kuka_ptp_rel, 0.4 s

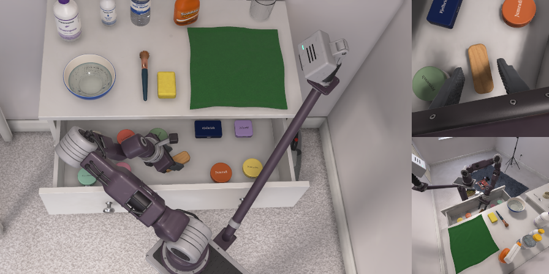R joints -11 64 -33 126 22 1 77, 351 -232 835, -16 -48 -86, -96 28 2, 57. Camera -34 312 2328, 22 -40 -89, -75 -65 11

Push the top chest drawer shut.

PTP_REL {A1 -23.61, A2 -0.10, A3 -13.98, A4 -2.83, A5 -9.68, A6 25.21, A7 10.88}
